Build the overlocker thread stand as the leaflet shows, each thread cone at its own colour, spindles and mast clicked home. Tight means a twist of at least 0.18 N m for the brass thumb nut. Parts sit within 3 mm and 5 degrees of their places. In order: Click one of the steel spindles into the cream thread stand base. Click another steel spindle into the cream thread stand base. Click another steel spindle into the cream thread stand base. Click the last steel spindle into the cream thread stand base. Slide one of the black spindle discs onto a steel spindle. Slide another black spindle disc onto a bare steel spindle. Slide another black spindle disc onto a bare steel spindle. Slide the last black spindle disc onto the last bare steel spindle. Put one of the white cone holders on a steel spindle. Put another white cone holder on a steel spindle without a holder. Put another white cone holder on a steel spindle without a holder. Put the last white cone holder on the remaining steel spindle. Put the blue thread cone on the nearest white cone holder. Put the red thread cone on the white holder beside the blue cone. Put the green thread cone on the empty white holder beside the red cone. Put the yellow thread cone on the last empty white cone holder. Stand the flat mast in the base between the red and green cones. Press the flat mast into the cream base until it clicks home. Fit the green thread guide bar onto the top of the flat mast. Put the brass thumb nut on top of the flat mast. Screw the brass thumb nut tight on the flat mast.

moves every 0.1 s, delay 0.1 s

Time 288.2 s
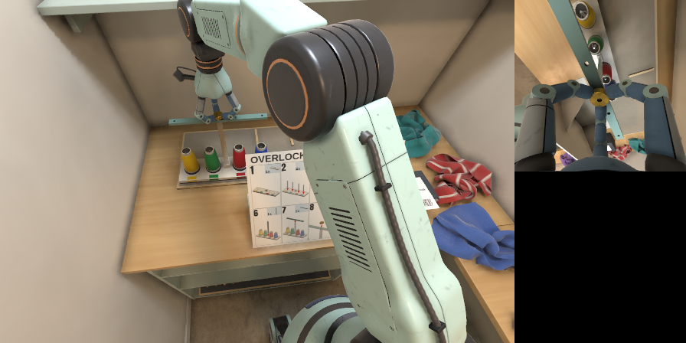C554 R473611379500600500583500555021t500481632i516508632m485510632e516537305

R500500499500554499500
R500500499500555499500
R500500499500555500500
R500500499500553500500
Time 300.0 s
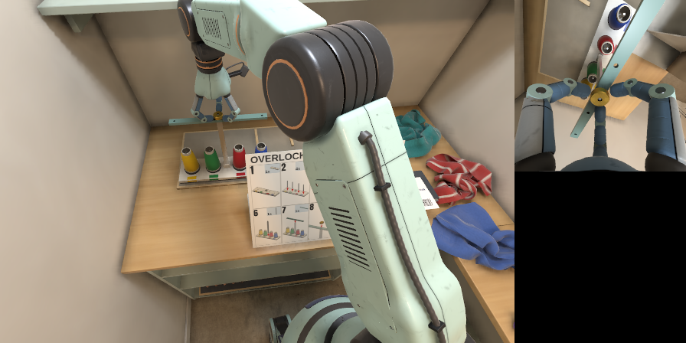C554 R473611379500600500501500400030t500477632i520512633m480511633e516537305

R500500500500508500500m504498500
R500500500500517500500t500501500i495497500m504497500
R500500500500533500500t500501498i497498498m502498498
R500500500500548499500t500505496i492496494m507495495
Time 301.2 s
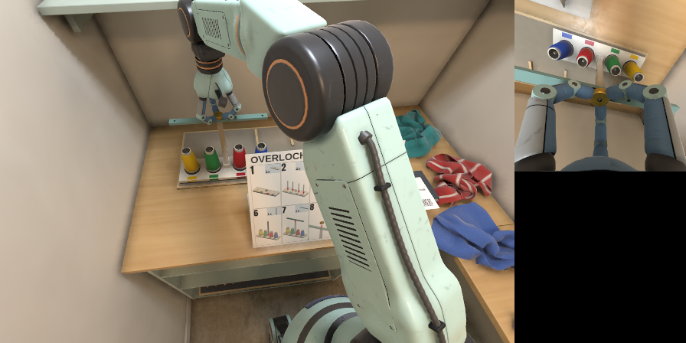C554 R473612379500600500407500536020t500482632i515509632m485510631e516537305

R501499500500554499500
R500499500500554500500
R500499499500556500500
R501499499500554500500
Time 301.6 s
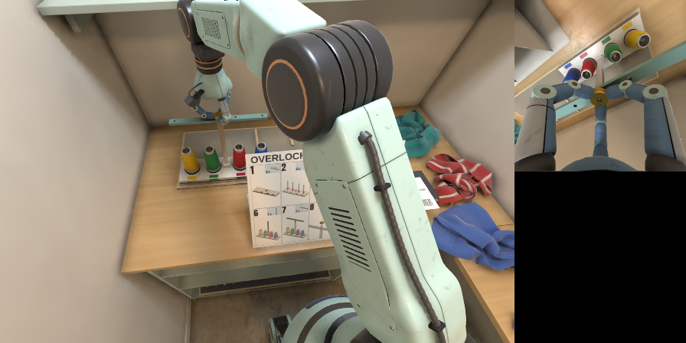C554 R473612379500600500464500593020t500482632i515509632m485510631e516537305

R501499500500543500500
R500499499500534500500
R500499499500529500500t500508495i489493492m509491493
R500499499500527500500t500506496i491495494m507492494
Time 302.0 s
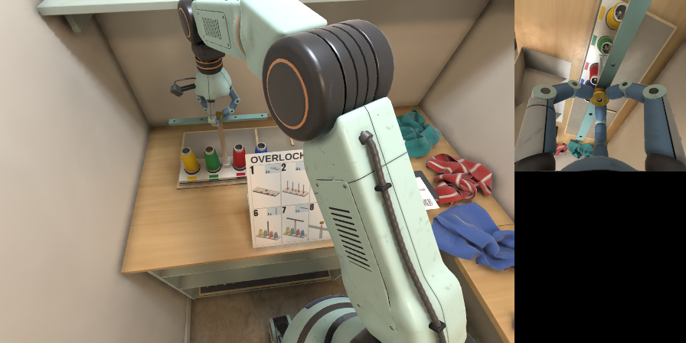C554 R473612379500600500514500599020t500482632i515509632m485510631e516537305

R500499499500527500500t500507496i490494493m508491494
R500499499500528499500t500509495i488493492m510491492
R500499499500527499500t500510494i487492491m512490491
R500499499500527500500
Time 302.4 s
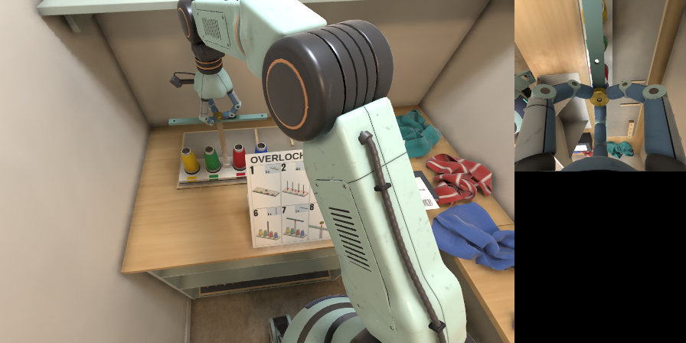C554 R473612379500600500557500582020t500481632i515509632m485509632e516537305

R500499499500527500500
R500499499500528500500
R500499499500528500500
R500499499500527500500
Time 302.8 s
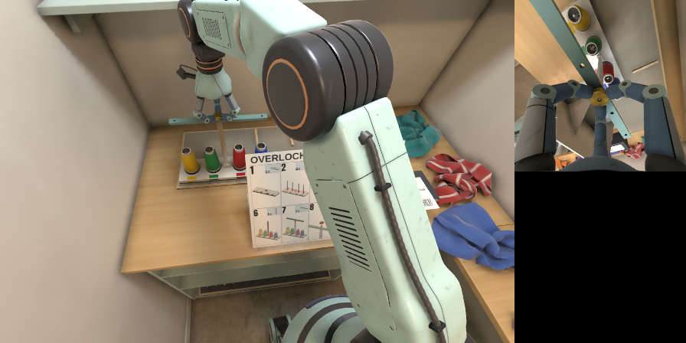C554 R473612379500600500585500552020t500481632i515508632m485509631e516537305

R499499499500528500500
R499499499500528500500
R499499500500528499500m510488491
R499499500500526499500
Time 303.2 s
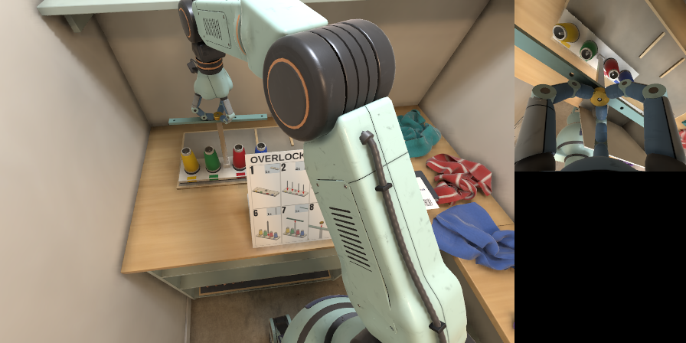C554 R473612379500600500599500513020t500481632i516507632m486510631e516537305

R499499500500520500500
R499499500500513500500
R499499500500510500500i485495490m509487491
R499499500500510500500
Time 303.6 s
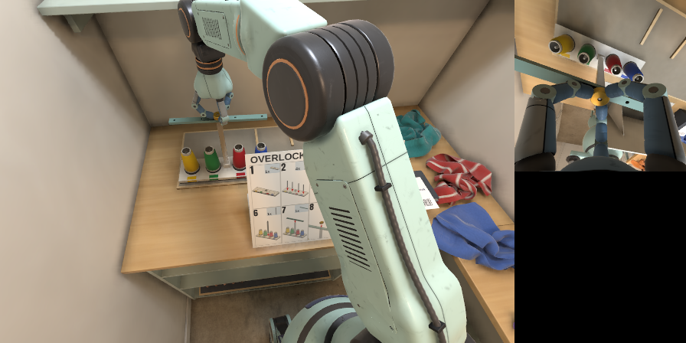C554 R473612379500600500599500490020t500481632i517506632m486511632e516537305

R500499500500510500500
R500499501500509500500i484496490m508486491
R500499501500509500500
R500499500500510499500
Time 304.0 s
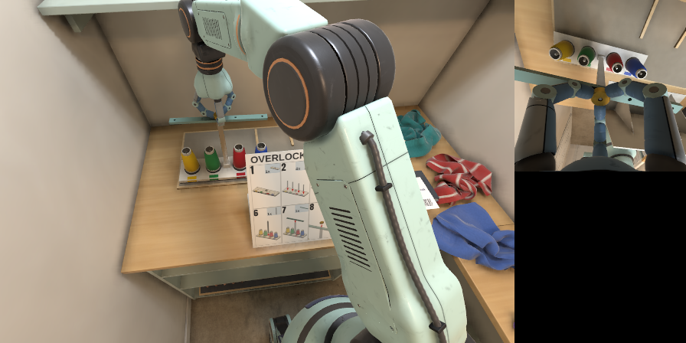C554 R473612379499600500598501478020t500482632i517506632m485507631e517537305

R500499500500510499500
R500500500500499500500
Ri482497489m510490491
hold
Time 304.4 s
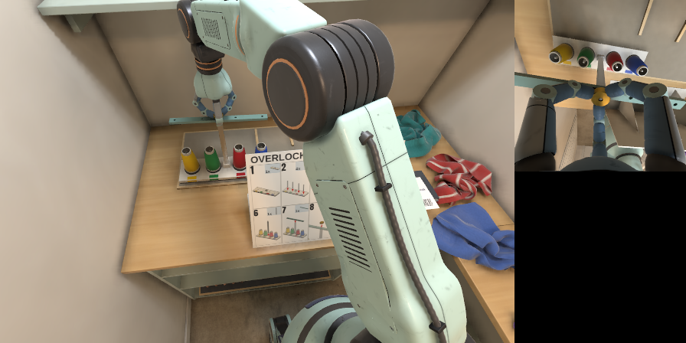C554 R473612379500600500597500474020t500482632i517507632m484506631e516537305

hold
hold
R500500500500499500500t500507495i487496492m508493493
R500500500500498500500t500503499i494499498m503497498
R500499500t500499500i501500500m499500500
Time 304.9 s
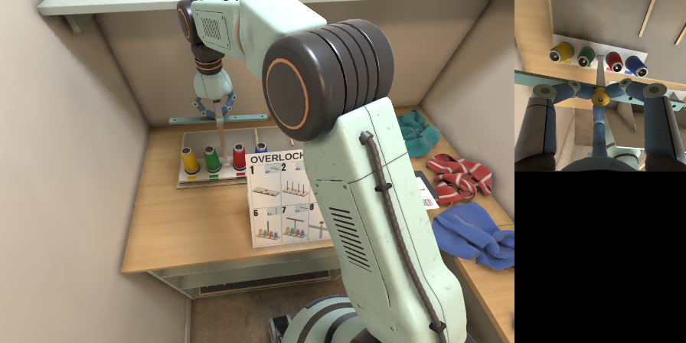C554 R473612379500600501597500476020t500482632i517507632m484506631e516537305

R501497500500499500500t500497500i502501500m498501500
R501491500500501500500t500495500i503502500m496502500
R501483499500503500500t500486502i512509502m486509503
R504474493500503500500t500482509i519514513m479514514
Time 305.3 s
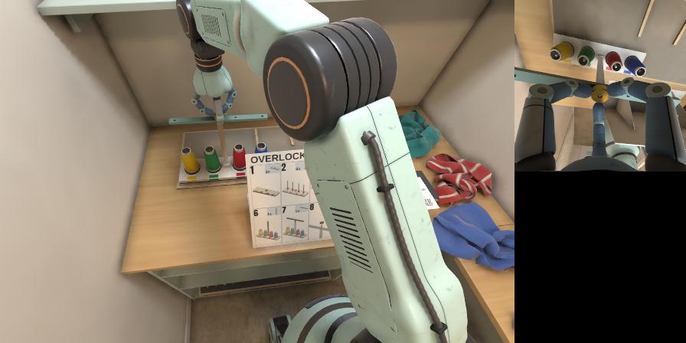C554 R473608378500600501597500475032t500475633i522510633m479509632e517536304

R509470485t500482512i516512512m483512513
R516477472t500490510m491507509
R523486461i502502502
R524492459
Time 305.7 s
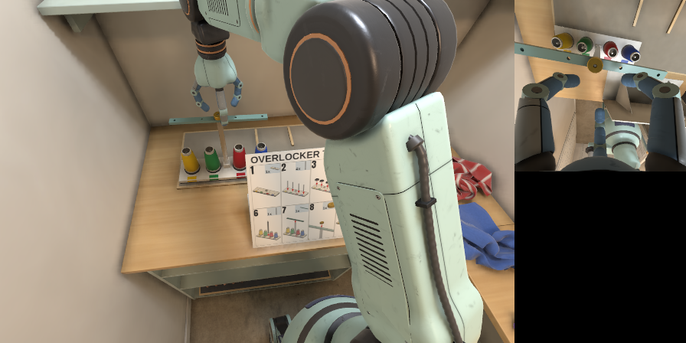C554 R480598367500600501596500473070t500458646i538521645m462521645e524524293

R522495462
R518497469499500500500t500499500
R513498477t500499500
R509499485
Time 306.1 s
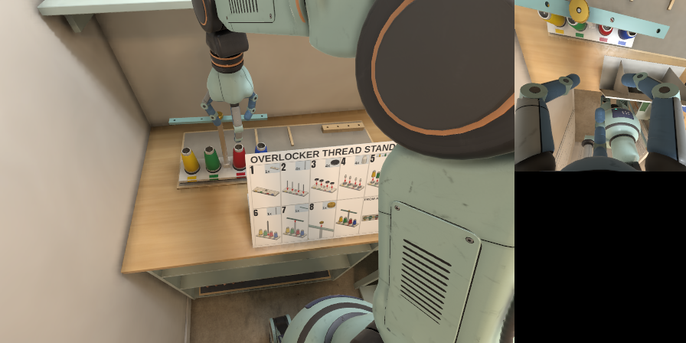C554 R488597353500600501596501473070t500458646i538521645m463521646e531515281

R505499491
R502500496
hold
hold
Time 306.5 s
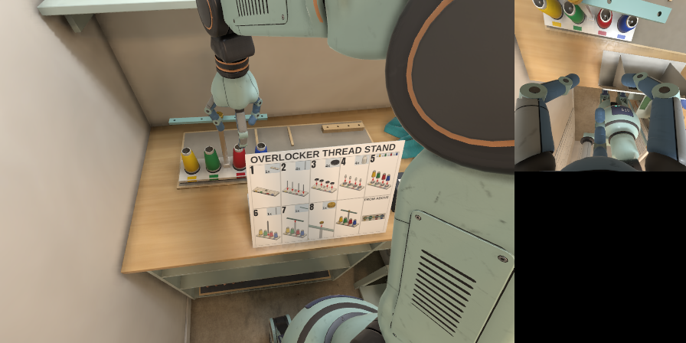C554 R489597350500600500596500473070t500457646i538521645m463521646e533514279

hold
hold
hold
hold
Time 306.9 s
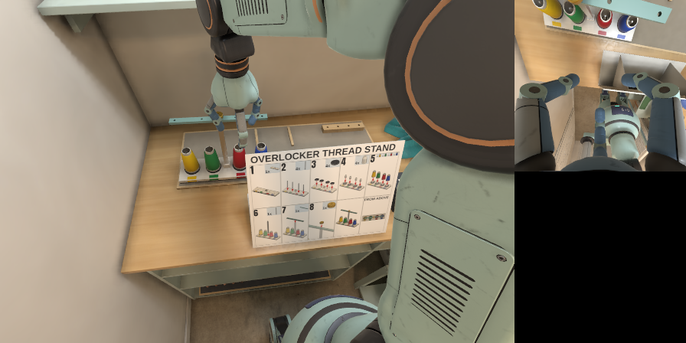C554 R489597351500600500596500473070t500457646i538521645m463521646e533514279

hold
hold
hold
hold
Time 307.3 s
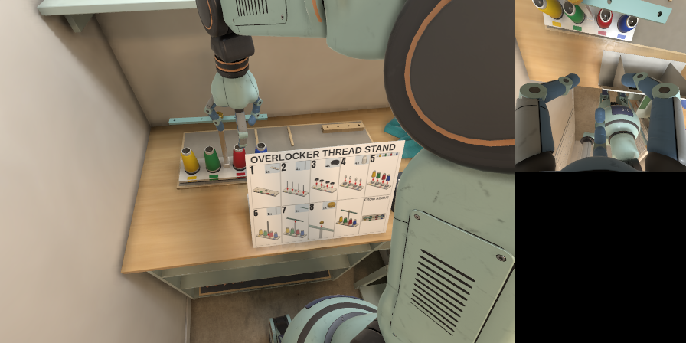C554 R489597351500600500596500473070t500457646i538521645m463521646e533514279

done
